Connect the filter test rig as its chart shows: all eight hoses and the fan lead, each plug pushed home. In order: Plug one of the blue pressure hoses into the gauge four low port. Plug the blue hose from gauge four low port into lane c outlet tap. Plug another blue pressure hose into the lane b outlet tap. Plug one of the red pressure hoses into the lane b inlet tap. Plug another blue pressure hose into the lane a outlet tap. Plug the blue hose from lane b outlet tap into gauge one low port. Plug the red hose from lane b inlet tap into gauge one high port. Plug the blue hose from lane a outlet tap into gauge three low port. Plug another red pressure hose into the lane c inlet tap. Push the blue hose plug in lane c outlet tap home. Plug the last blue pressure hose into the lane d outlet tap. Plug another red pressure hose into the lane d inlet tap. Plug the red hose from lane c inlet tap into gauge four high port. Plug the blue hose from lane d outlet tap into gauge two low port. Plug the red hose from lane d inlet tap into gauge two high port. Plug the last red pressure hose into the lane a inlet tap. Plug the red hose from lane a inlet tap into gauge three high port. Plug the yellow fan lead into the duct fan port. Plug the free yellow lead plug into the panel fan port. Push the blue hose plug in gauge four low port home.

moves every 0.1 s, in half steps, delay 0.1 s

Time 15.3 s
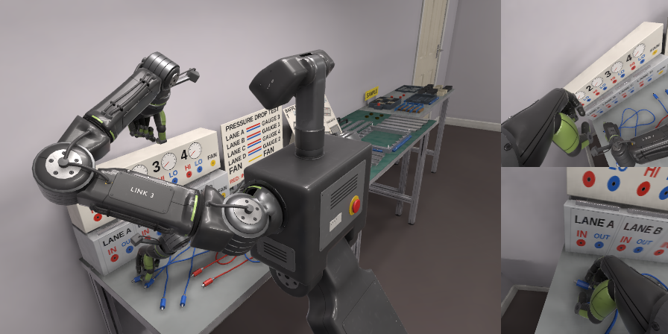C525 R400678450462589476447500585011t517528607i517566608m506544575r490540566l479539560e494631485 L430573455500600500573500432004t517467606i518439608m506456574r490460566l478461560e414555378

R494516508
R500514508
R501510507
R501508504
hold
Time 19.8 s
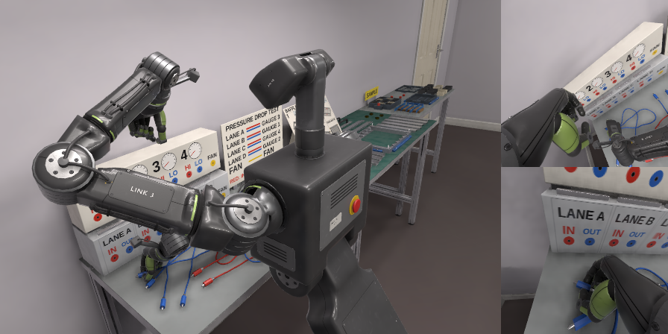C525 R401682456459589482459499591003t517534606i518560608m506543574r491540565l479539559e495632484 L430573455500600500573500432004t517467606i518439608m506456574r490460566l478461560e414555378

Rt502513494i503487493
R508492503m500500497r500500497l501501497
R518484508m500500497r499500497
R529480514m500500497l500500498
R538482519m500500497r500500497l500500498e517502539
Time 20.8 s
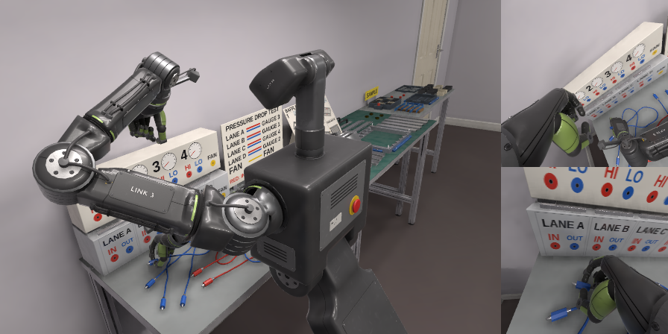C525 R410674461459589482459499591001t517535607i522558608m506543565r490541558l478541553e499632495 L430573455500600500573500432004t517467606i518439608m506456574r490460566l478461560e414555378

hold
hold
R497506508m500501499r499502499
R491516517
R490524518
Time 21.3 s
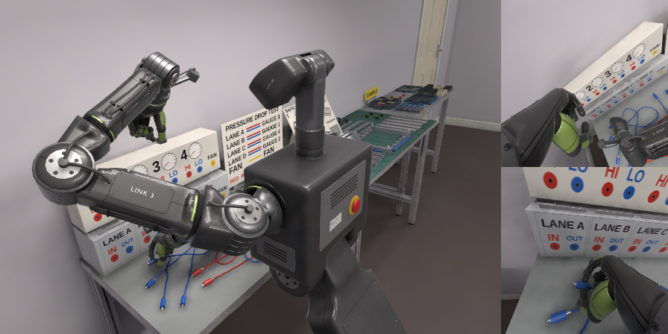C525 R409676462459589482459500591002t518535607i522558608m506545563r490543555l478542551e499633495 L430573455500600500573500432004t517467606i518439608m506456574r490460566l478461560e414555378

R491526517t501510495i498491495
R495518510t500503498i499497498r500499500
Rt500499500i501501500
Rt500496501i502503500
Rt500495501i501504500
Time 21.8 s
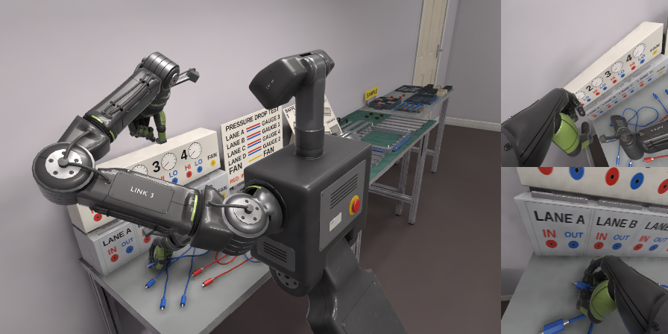C525 R407680465459589482458500591005t517533607i522560608m506545563r490542556l478542551e500634495 L430573455500600500573500432004t517467606i518439608m506456574r490460566l478461560e414555378

Ri501503500
Rt500499499i499503500m500499504r500498502l500499503
Ri498502500m500498507r500499506
R503494500t500503499i495498500m500499511r500499510l501498508
R503478500t500504498i497496498m500500507r500500507
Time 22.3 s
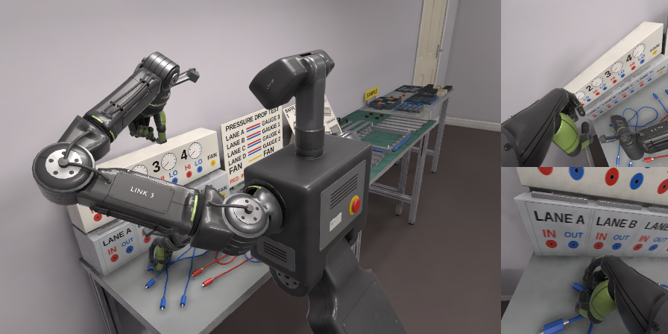C525 R407679465459589482458500591008t517530607i520564608m506543570r490541562l478540555e500634495 L430573455500600500573500432004t517467606i518439608m506456574r490460566l478461560e414555378

R503464500t500502500i498497500m500500504r500500505
R501472499t501504498i501496498m499500500r500500501l500500501e494486506
Rt500499501i500501501m500500501r500500501l500500501e494490503
Rt501503499i501496499m500500499r500500499l500500499
R503498500t500499501i500501501m500500501r500499500l501500500
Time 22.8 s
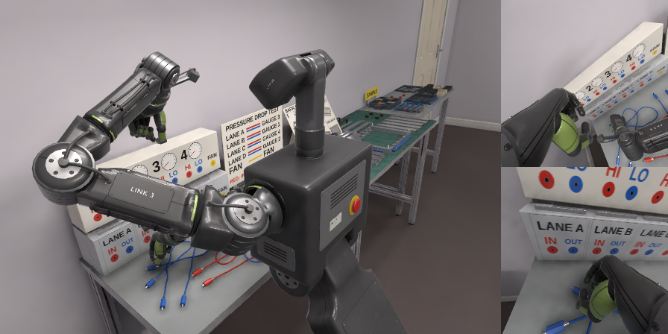C525 R407675464459589482459500591002t518534606i519559607m506543573r490541566l478539559e499631496 L430573455500600500573500432004t517467606i518439608m506456574r490460566l478461560e414555378

hold
Ri499503501r500500501
hold
hold
R504476496499494501500
R507456487499484501500
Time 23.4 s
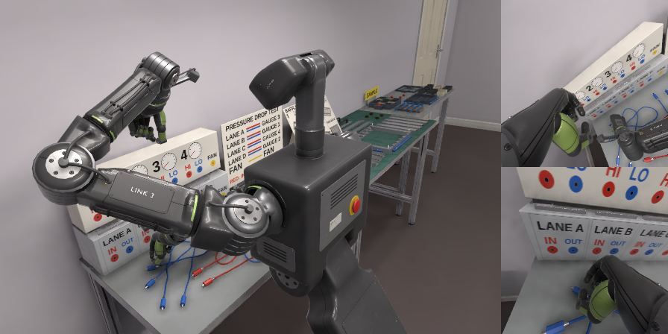C525 R407673464459589480457500590004t518533606i518561608m506543574r490540566l479539559e499631497 L430573455500600500573500432004t517467606i518439608m506456574r490460566l478461560e414555378

R513452476500466500500e502468537
R521460464500452500500e503454550
R522476457500444500500e509466544
R522496454500444500500e518496527
R519524460499450501500
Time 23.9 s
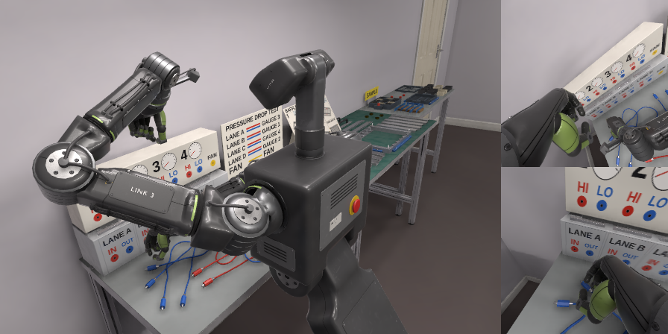C525 R412665454471589465423500564004t518533606i518561608m506543574r490540566l479539559e501624507 L430573455500600500573500432004t517467606i518439608m506456574r490460566l478461560e414555378

R516546468499460501500
R510548482500476500500
R506536494
R504520499
hold
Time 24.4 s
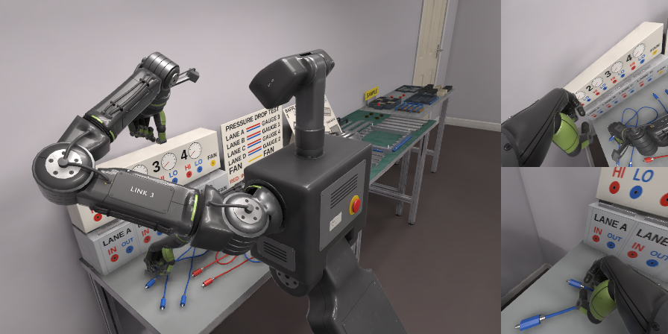C525 R415676449478589460412500548004t518533606i518561608m506543574r490540566l479539559e504629507 L430573455500600500573500432004t517467606i518439608m506456574r490460566l478461560e414555377

hold
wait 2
R501500501
R500504503
R499508501
R499508501
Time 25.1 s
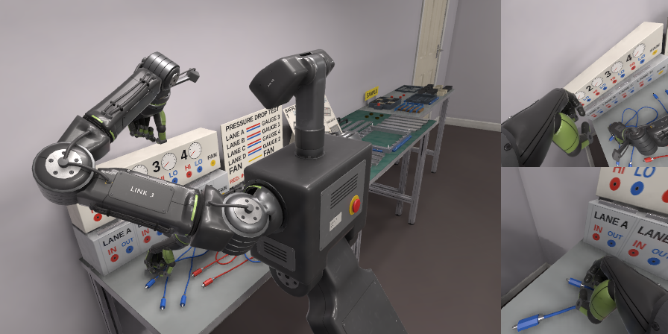C525 R414677449478589460412500548004t518533606i518561608m506543574r490540566l479539559e504629507 L430573455500600500573500432004t517467606i518439608m506456574r490460566l478461560e414555377

R499508501
R500508503
R500508503
R500508503
R499508501
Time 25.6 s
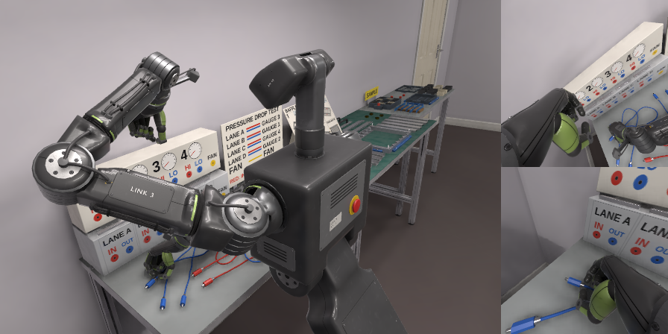C525 R413680450478589460412500548004t518533606i518561608m506543574r490540566l479539559e504631506 L430573455500600500573500432004t517467606i518439608m506456574r490460566l478461560e414555377

R499508501
R499508501
R497508503
R499508501
R501508501
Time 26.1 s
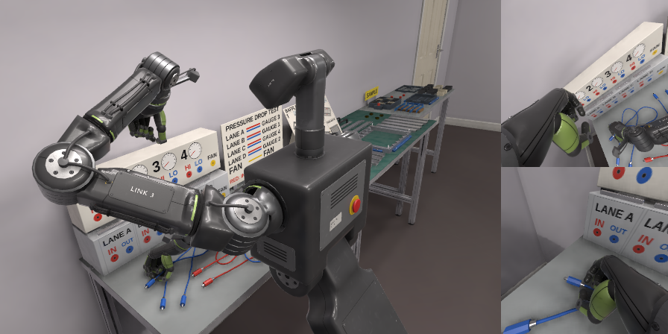C525 R412683450478589460412500548004t518533606i518561608m506543574r490540566l479539559e504631504 L430573455500600500573500432004t517467606i518439608m506456574r490460566l478461560e414555377

R503496500l500500501
hold
hold
hold
hold
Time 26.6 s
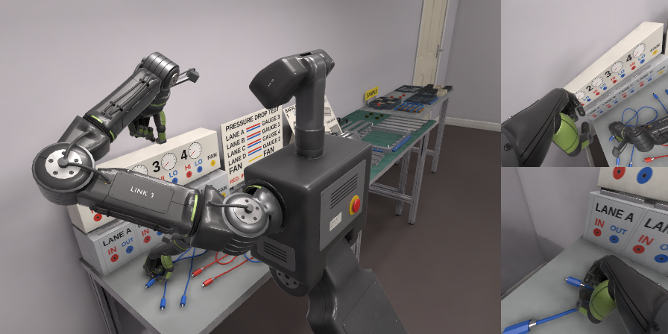C525 R412682450478589460412500548004t518533606i518561608m506543574r490540566l479539560e504631505 L430573455500600500573500432004t517467606i518439608m506456574r490460566l478461560e414555377

hold
R497502494
R495504489t500504500i501495500
hold
R500502494t500504500i500495500
Ri500495500
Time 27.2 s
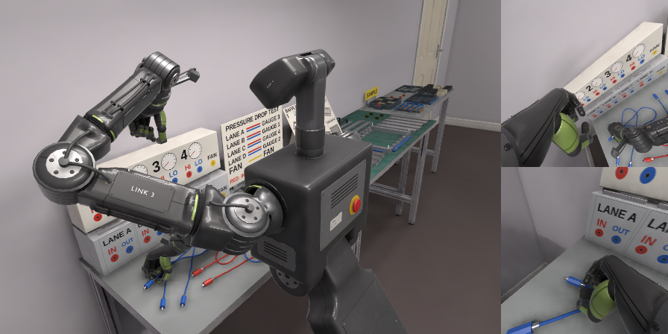C525 R411683449478589460412500548000t518536606i519557608m506543574r490540566l479539560e503632503 L430573455500600500573500432004t517467606i518439608m506456574r490460566l478461560e414555377

Ri500495500
Rt500499499i501497499l500500499
Rt501505496i502493496m500500498r500500497l500500498
Rt501511494i502488493m500500497l500500497
R503498497t501512494i502488493m500500497r500500497l501500497
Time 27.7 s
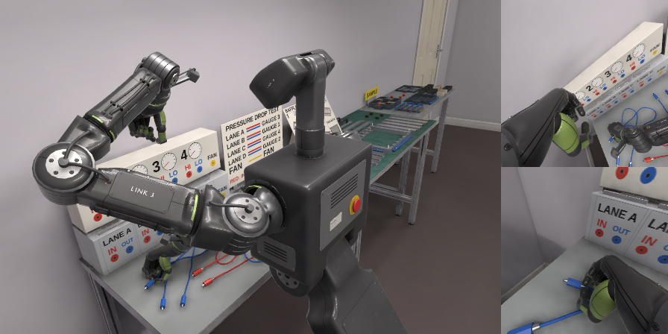C525 R411683449478589460412500548000t518537605i520553607m506543572r490540564l479539558e503632503 L430573455500600500573500432004t517467606i518439608m506456574r490460566l478461560e414555377

R504486499m500500497r500500497
R503472500t501510495i501491494m500500497r500500497l501501498
R503460500t501506497i501494497m500500497r500500497l501500498
R503456500t501505498i501495498m500500497r500500497l500500498
R503470500m500500497l500500498
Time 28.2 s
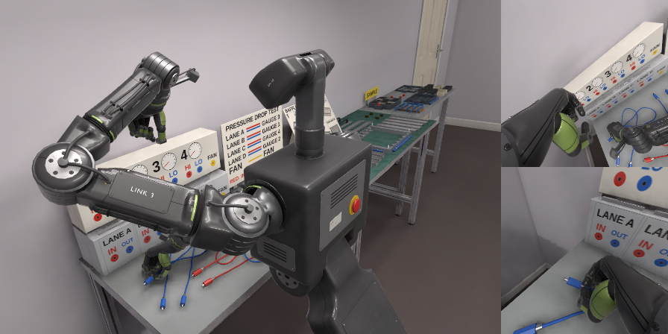C525 R411677449478589460412500548000t517537606i519553608m506543568r490540561l479539555e503629505 L430573455500600500573500432004t517467606i518439608m506456574r490460566l478461560e414555377

Rm500500497r500501497l500500498
Rt501506497i501494497m500500497l500501498
hold
hold
R507472507m500501499r500501499l500501499e498482513
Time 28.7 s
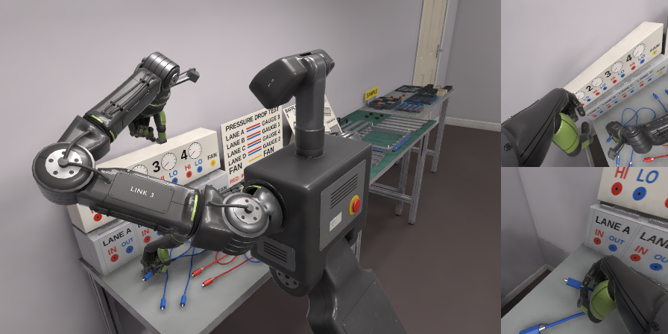C525 R411675449478589460412500548000t517537606i519553608m506543564r490541557l479540552e503629505 L430573455500600500573500432004t517467606i518439608m506456574r490460566l478461560e414555377

R515448516e502470528
R533434538500504500500t501507497m500501499l500501499
R549432558499510499500t501506497m500501499r499501499
R555444567496526496500t501507497
R553466562492544491500t501508496i502492495r500501499e527492532
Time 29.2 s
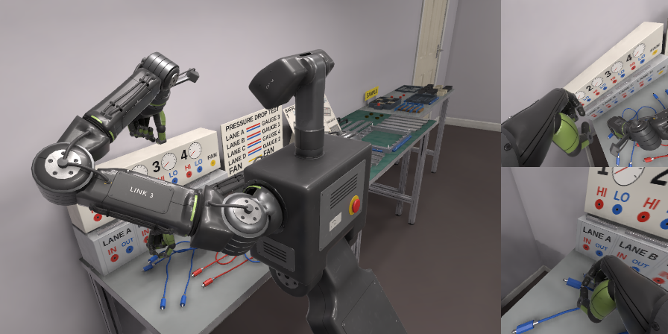C525 R419660459476589461416501554000t517537606i519553608m506545563r490542556l478542551e509623517 L430573455500600500573500432004t517467606i518439608m506456574r490460566l478461560e414555378

R549482558490554490500t501510495i502491494r500501500
R545490556489558488500t501511495i501490494
R544498555488560490500t501512494i500489493
R541504555487560493500t501513493i500488492
R538508555486560494500e513516499
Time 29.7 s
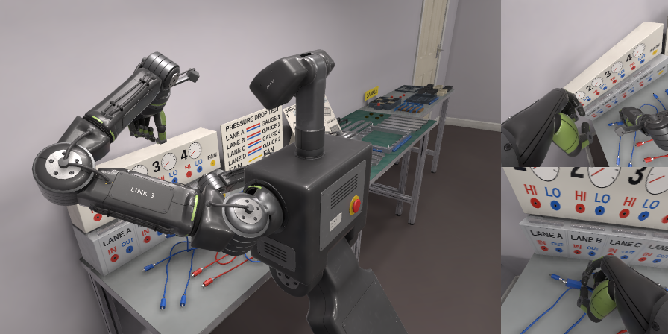C525 R430657474464587467454514588000t518537606i522553608m506545562r490543556l478542551e514626519 L430573455500600500573500432004t517467606i518439608m506456574r490460566l478461560e414555377

R537514553486560494500t502513493
R534518550486560497500
R531522550484562498500
R527524552486560500500t502511494i502489494e513526490
R521528552487560501500t502512493i502488493e512524489
